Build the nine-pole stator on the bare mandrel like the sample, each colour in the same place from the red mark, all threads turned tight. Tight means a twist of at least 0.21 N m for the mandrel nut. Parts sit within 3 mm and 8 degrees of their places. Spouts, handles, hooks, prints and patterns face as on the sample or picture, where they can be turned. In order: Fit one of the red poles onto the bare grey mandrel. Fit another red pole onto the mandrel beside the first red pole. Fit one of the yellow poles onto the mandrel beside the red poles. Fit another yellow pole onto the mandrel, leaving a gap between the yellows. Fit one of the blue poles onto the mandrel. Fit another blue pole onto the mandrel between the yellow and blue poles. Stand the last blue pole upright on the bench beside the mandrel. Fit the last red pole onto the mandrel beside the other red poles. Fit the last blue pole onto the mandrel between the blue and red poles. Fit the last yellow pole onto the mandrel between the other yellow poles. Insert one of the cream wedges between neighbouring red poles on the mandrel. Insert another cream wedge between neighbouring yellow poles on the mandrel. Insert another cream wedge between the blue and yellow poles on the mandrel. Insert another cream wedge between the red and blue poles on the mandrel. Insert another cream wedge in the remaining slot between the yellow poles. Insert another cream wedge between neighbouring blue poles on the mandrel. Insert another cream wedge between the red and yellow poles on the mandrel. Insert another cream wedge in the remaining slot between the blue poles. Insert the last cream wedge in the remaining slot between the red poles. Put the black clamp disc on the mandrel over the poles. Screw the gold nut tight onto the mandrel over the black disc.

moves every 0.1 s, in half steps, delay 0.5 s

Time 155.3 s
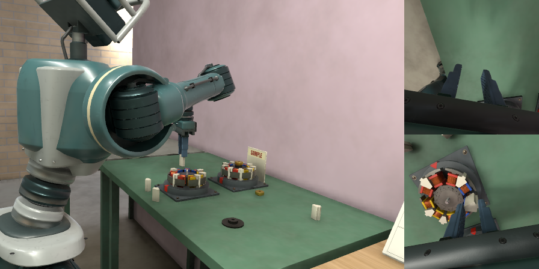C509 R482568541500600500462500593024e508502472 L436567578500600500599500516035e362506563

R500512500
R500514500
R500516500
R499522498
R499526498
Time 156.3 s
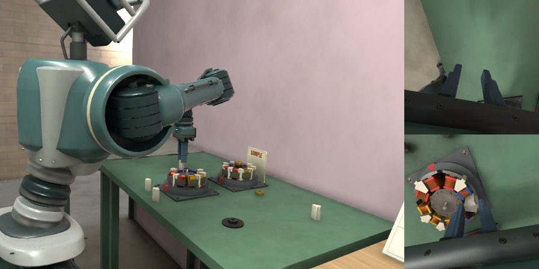C509 R482574541499600499462501593024e508505472 L436567578500600500599500516035e362506563

R501512497
hold
hold
R501506497
R501502497497500499511
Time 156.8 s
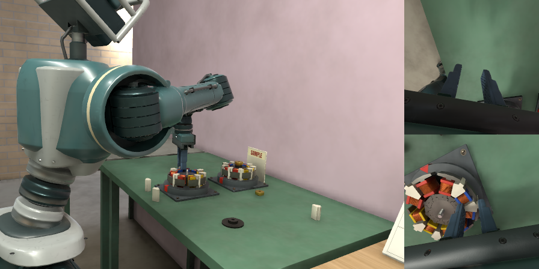C509 R482580541499600499462500593024e508508473 L436567578500600500599500516035e362506563

hold
hold
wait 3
R497486499
R491474494
R465476481503502501500
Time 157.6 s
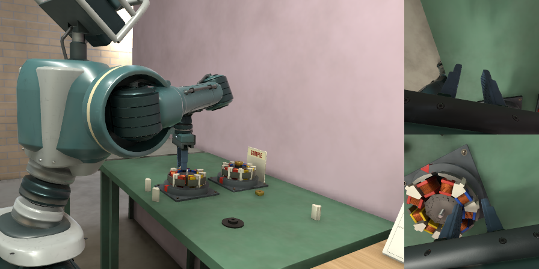C509 R482580541500600498462501593035e507508473 L436567578500600500599500516035e362506563

R435486462
R413494448502504499500e493466497
R404504442500506500500e484468501
R412520447
R430532459500504500500
R460536477
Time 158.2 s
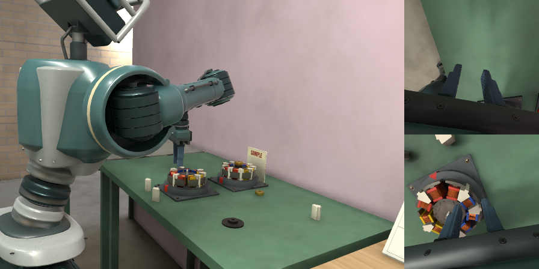C509 R477576538500600499463501593035e508505472 L436567578500600500599500516035e362506562

R483532490
R496520498
hold
R500500500501500502500
hold
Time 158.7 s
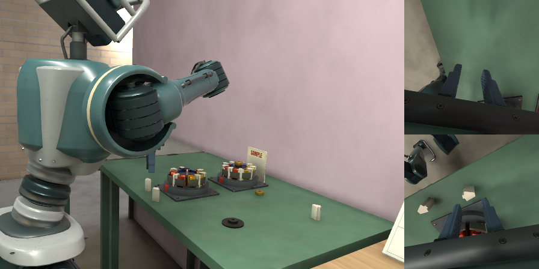C509 R455580524501600500467500594035e504499474 L436568578500600500599500516035e362506563

hold
R502508499
R503518498
R503518498
R502512499
